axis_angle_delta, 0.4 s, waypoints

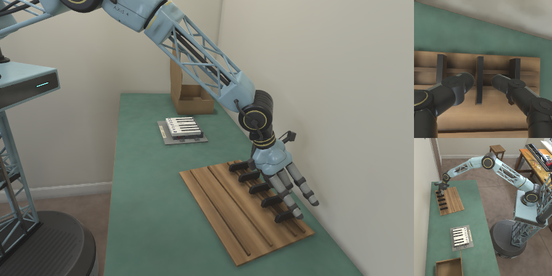R 1026 43 89, 40 18 -90, 59 -80 10, 23, tips 0 -24 176, 30 116 165, 0 22 178, -30 121 160. Base. Camera 879 -593 555, -12 87 -47, 98 18 10

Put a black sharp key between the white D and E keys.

position: -0.1 0.0 -0.9; rotation: -0.62 -0.79 0.01 0.1; gripper: 2.2; thumb: 0.0 0.0 0.0; index: 0.0 0.8 -0.6; middle: 0.0 0.0 0.0; ring: 0.0 0.4 -0.4
base: 0.0 0.0 0.0
